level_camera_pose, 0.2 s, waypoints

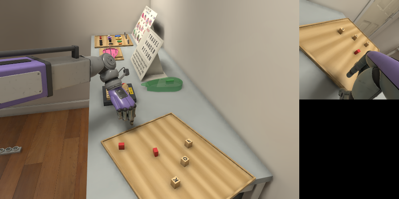R -80 506 659, -1 100 1, 67 1 -75, 13, tips 15 25 122, 15 69 123, 6 36 87, -8 32 78, -18 32 70. Base. Camera 1385, 1 53 85, 100 -1 0
R480626415499600501567501425013t500500500i500500500m500500500r500500500l500500500 B500500500

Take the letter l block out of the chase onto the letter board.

R481628412500600500561500421003t500505499i500496500m500499498r500499498l501499499
